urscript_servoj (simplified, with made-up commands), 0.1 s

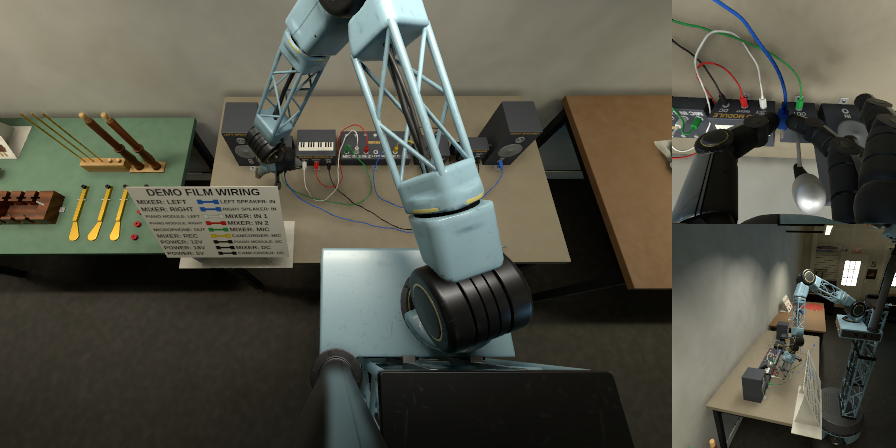R joints -18 60 29 113 79 -35 -141, 576 387 175, 33 -1 -94, 0 100 -1, 7, tips 0 -18 174, 30 93 177, 0 12 175, -30 93 177. Torso joints 780. Base. Head 0 69. Camera -4 203 1105, 36 0 -93, 0 -100 0
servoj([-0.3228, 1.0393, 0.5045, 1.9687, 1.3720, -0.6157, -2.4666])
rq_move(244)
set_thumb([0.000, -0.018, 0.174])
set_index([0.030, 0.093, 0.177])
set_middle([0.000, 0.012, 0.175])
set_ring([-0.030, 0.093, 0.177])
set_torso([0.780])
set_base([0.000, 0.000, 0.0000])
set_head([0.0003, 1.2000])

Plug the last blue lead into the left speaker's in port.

servoj([-0.3818, 1.1075, 0.5167, 1.8453, 1.4535, -0.6454, -2.5307])
rq_move(255)
set_thumb([0.000, -0.005, 0.169])
set_index([0.030, 0.091, 0.178])
set_middle([0.000, -0.005, 0.168])
set_ring([-0.030, 0.091, 0.178])
set_head([0.0004, 1.1980])
